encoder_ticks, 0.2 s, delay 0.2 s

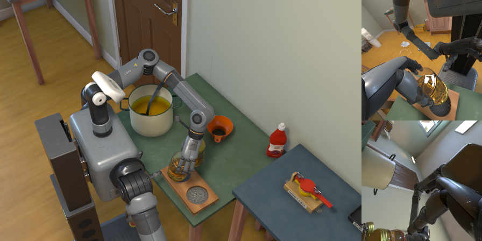R joints -3 52 -76 115 -149 -63 85, 225 17 160, 92 27 28, -38 75 54, 96, tips 17 -13 122, 29 101 125, 6 107 125, -18 107 121. L joints 88 40 -91 97 -53 67 122, 346 -55 191, -12 25 -96, 57 81 14, 82, tips 17 0 124, 28 -98 125, 6 -98 124, -17 -93 121. Torso joints 607. Base. Camera -177 -966 1644, 32 57 -75, 88 -48 1
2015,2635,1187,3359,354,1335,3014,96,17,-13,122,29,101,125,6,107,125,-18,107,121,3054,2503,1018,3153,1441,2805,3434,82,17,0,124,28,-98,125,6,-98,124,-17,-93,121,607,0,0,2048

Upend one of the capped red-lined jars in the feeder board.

2015,2635,1187,3359,353,1335,3014,96,17,-14,122,29,105,123,6,106,126,-18,107,122,3006,2416,1044,3083,1406,2672,3371,67,23,-44,119,26,-71,126,5,-81,124,-17,-93,121,607,0,0,2048
